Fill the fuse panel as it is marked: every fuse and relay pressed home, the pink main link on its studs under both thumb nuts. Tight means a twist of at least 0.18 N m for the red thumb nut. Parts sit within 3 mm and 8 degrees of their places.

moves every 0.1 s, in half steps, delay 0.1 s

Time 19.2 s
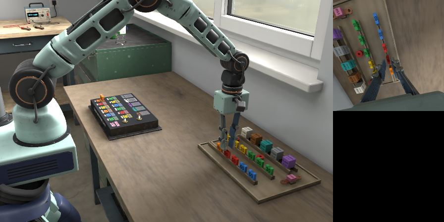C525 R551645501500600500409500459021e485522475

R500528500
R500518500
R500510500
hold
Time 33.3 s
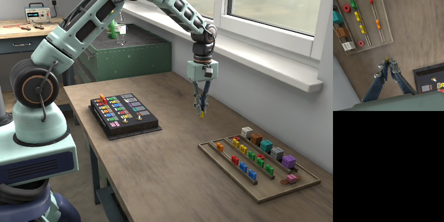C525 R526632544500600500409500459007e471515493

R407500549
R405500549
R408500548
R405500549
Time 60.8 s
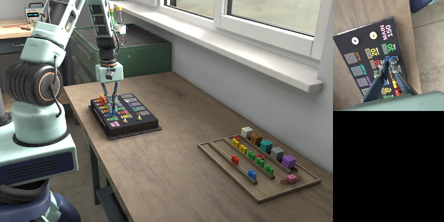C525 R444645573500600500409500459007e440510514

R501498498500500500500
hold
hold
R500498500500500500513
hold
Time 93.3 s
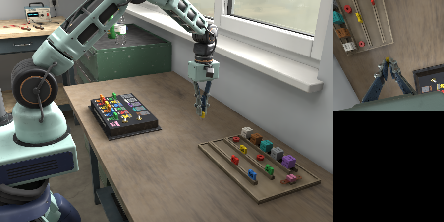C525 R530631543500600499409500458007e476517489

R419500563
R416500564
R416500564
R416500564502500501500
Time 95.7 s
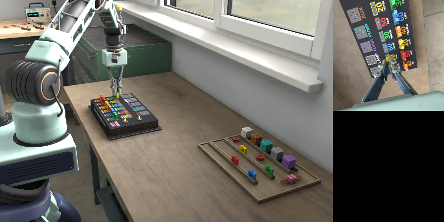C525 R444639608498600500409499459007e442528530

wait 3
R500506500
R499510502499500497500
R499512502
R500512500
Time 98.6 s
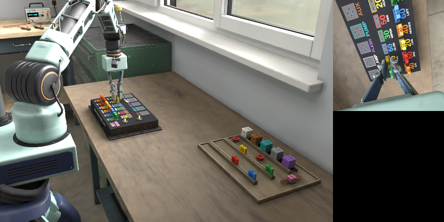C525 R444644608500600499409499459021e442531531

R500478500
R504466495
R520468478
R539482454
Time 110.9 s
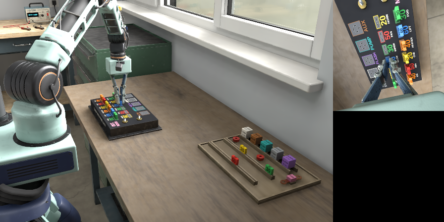C525 R448645598498600499409497459007e446525526

R500500500
hold
R500500500
R500494500
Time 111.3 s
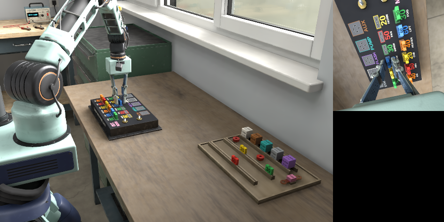C525 R448645598498600499409497459021e446525526

R500484500
R500468500
R512464488
R536474467
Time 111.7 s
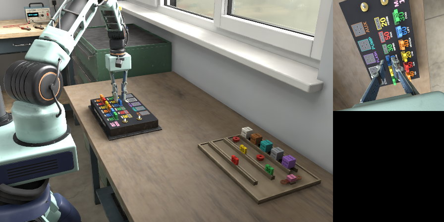C525 R449639597498600499409498459021e446522523

R558488446497500501500
R574494434
R579498427
R583498423500500500500
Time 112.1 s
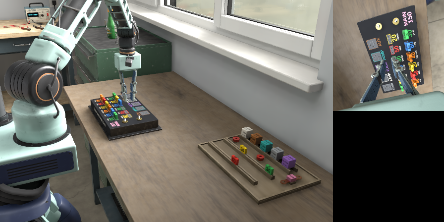C525 R462637586498600498409497459021e450518517

R582500424
R582500424
R582500426
R582500424
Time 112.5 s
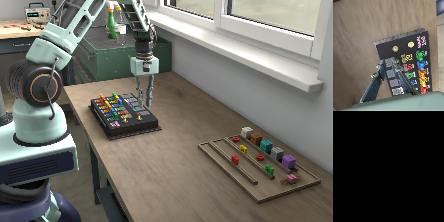C525 R482637567498600499409497459021e460512504

R582500424
R580500425
R581502424
R582500424
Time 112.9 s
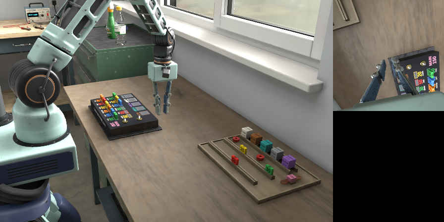C525 R500637551498600499409497458021e466511494

R582500426
R582500424
R580500425
R582500426501500498500
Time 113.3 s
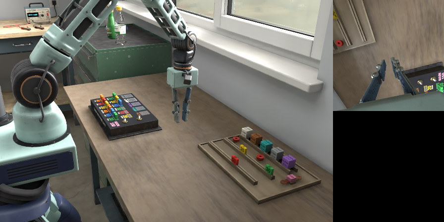C525 R515637537498600499409497458021e471511487

R582500426
R582500424
R582500426
R582500426
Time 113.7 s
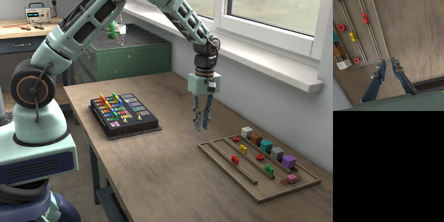C525 R535637519498600500409498458021e479515476

R582500426499500497500
R582502426
R582502424
R582500426
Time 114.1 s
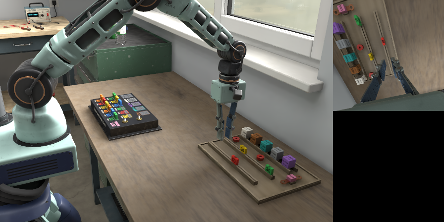C525 R553637502499600500409499458021e487522468

R582500426
R582500426
R579504427
R574508434
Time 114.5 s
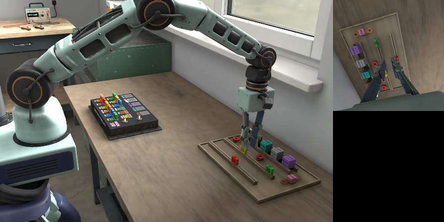C525 R569637488499600500409499458021e492530463

R560516447
R539526465
R521526481
R509518495
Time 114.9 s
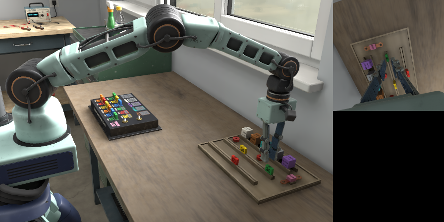C525 R580642477499600500409499458021e500543459

R502508501
R499504502
hold
hold
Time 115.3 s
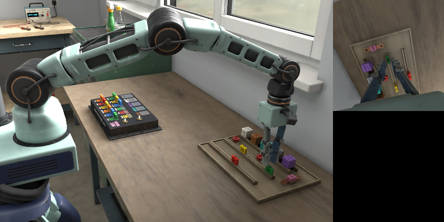C525 R580643477500600500409500458021e500544459

R502510501
R503522499
R503528499
R501526498501502498500
R500518500
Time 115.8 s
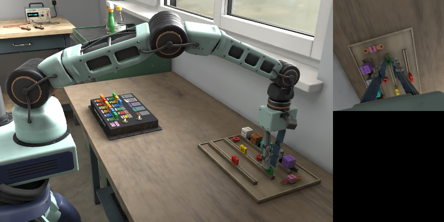C525 R581648477500600500409500459021e501547459

R500510500
hold
R500502500
R500500500500500500479
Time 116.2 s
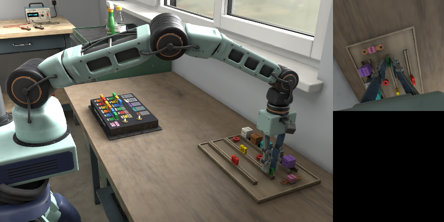C525 R581650477501600500409500459021e501547459

hold
hold
hold
hold
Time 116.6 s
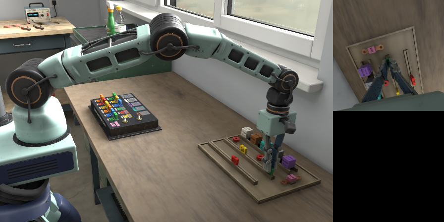C525 R581650477501600500409500459008e501547459

hold
hold
hold
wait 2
R500492500
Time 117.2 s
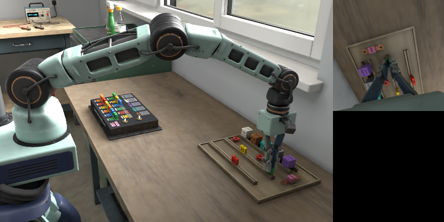C525 R581650477500600500409500459007e501547459

R500478500
R497458501
R494442504
R473432521
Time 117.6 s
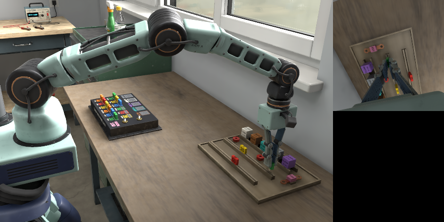C525 R580641478501600500409501459007e499542459

R449434543
R431454560
R421478568
R417494571
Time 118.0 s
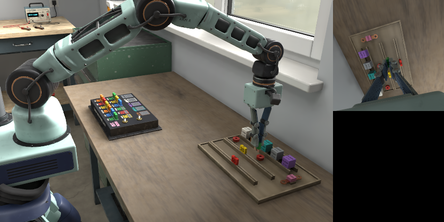C525 R569632487501600500409501459007e492529461

R414498574
R414500574
R416500573
R416500573
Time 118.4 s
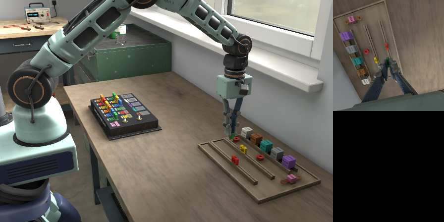C525 R551631504501600499409501459007e484518468

R416500573
R416500573
R414500574
R416498575
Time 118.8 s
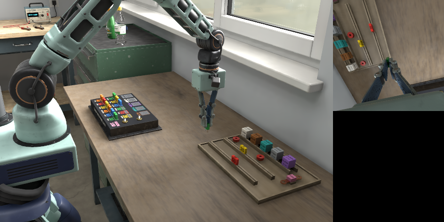C525 R530631521501600499409500459007e474510477

R416498573
R416500573
R416500573
R416500573
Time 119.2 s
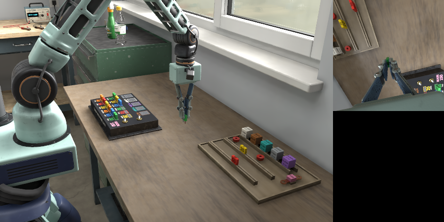C525 R511631537500600499409500459007e467507485

R416500573
R416500573
R416500575
R416500573502498501500
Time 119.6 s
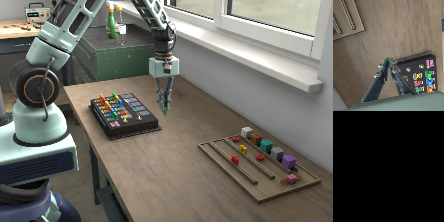C525 R493631553500600499409500459007e460507493

R416500573
R416500575
R416500575
R416502575
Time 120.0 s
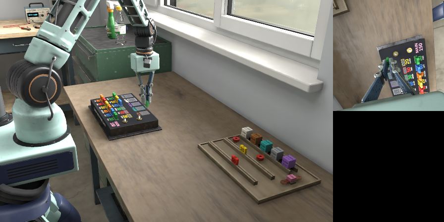C525 R477631567500600499409500459007e456508500

R416502573
R420504570
R428510563
R445520548
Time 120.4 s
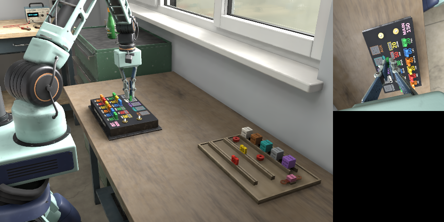C525 R457632584500600499409499459007e448513513

R465530531
R483530514
R496524505
R500514500
